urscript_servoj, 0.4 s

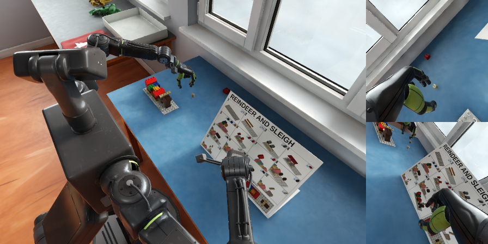R joints 82 82 -82 134 76 -56 21, 381 -243 145, 1 -1 -100, 82 57 0, 22, tips 15 21 124, 15 72 125, 6 43 74, -10 40 66, -21 39 60. L joints 99 58 -111 93 80 -42 25, 565 293 103, -1 -2 -100, -96 28 1, 43, tips 15 -13 124, 23 -70 126, 6 -72 125, -10 -40 66, -22 -39 59. Torso joints 327. Base. Camera 32 -482 875, 36 55 -75, 82 -57 -2
servoj([1.4300, 1.4278, -1.4371, 2.3337, 1.3230, -0.9712, 0.3685]) # right
rq_move(197) # right
set_thumb([0.015, 0.021, 0.124]) # right
set_index([0.015, 0.072, 0.125]) # right
set_middle([0.006, 0.043, 0.074]) # right
set_ring([-0.010, 0.040, 0.066]) # right
set_little([-0.021, 0.039, 0.060]) # right
servoj([1.7297, 1.0198, -1.9411, 1.6278, 1.3932, -0.7268, 0.4435]) # left
rq_move(140) # left
set_thumb([0.015, -0.013, 0.124]) # left
set_index([0.023, -0.070, 0.126]) # left
set_middle([0.006, -0.072, 0.125]) # left
set_ring([-0.010, -0.040, 0.066]) # left
set_little([-0.022, -0.039, 0.059]) # left
set_torso([0.327])
set_base([0.000, 0.000, 0.0000])

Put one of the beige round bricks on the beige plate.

servoj([1.4302, 1.4290, -1.4370, 2.3347, 1.3241, -0.9705, 0.3680]) # right
set_thumb([0.015, 0.022, 0.124]) # right
set_little([-0.021, 0.039, 0.059]) # right
servoj([1.6157, 0.9000, -1.9076, 1.4120, 1.5199, -0.6359, 0.2175]) # left
rq_move(177) # left
set_thumb([0.015, -0.023, 0.124]) # left
set_index([0.023, -0.067, 0.125]) # left
set_middle([0.006, -0.068, 0.125]) # left
set_ring([-0.010, -0.040, 0.065]) # left
set_little([-0.021, -0.039, 0.059]) # left
set_base([0.000, 0.000, 0.0001])
